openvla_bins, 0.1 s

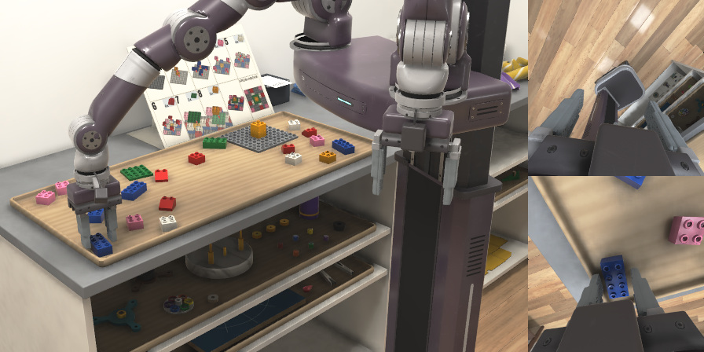R -336 125 1486, 1 92 40, 84 -22 50, 44. L 224 20 1098, 1 92 39, -94 -13 32, 94. Base. Camera 742, -1 -92 -40

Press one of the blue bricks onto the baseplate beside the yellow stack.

128 128 128 128 128 128 1 128 128 128 128 128 128 255 128 128 128
